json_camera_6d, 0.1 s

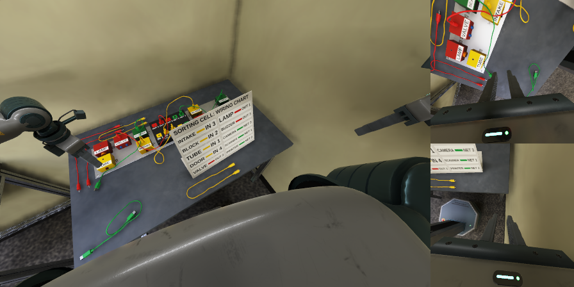R 493 -46 472, -10 31 95, 92 -35 21, 28. L -484 75 575, -3 58 81, 90 38 -24, 28. Base. Head -19 58. Camera 1525, 0 -52 -85
{"right": {"position": [0.493, -0.046, 0.472], "rotation": [-0.391, -0.885, 0.251, 0.915, -0.346, 0.208], "gripper": 0.028}, "left": {"position": [-0.484, 0.075, 0.575], "rotation": [0.444, -0.722, 0.530, 0.895, 0.376, -0.238], "gripper": 0.028}, "base": [0.000, 0.000, 0.000], "head": [-0.332, 1.019]}

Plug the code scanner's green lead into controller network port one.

{"right": {"position": [0.493, -0.047, 0.472], "rotation": [-0.391, -0.885, 0.251, 0.915, -0.345, 0.208], "gripper": 0.028}, "left": {"position": [-0.531, 0.105, 0.600], "rotation": [0.303, -0.697, 0.650, 0.951, 0.261, -0.163], "gripper": 0.028}, "base": [0.000, 0.000, 0.000], "head": [-0.332, 1.019]}
